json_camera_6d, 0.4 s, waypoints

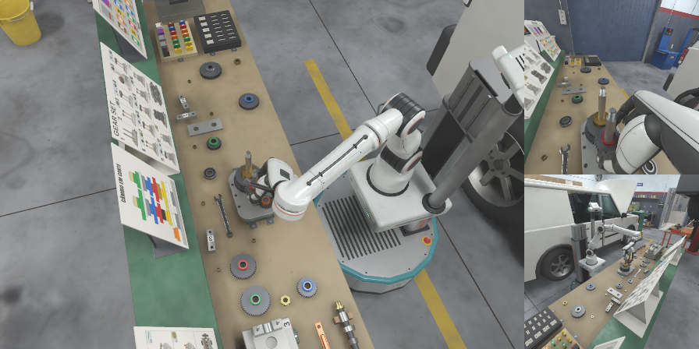R -19 36 1281, -46 34 82, 31 -81 50, 36, tips 23 26 177, 21 103 178, 9 64 89, -14 61 80, -31 60 72. Base. Camera 2060, 1 -52 -85
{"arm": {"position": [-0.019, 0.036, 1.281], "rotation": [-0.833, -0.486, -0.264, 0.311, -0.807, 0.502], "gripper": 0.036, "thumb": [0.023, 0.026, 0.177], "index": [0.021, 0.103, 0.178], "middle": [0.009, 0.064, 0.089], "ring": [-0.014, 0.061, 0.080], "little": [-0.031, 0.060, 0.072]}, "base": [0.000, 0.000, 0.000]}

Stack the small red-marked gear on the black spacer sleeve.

{"arm": {"position": [-0.018, 0.036, 1.283], "rotation": [-0.836, -0.484, -0.260, 0.312, -0.808, 0.500], "gripper": 0.041, "thumb": [0.022, 0.021, 0.177], "index": [0.021, 0.108, 0.178], "middle": [0.009, 0.063, 0.090], "ring": [-0.014, 0.061, 0.080], "little": [-0.031, 0.059, 0.073]}, "base": [0.000, 0.000, 0.000]}
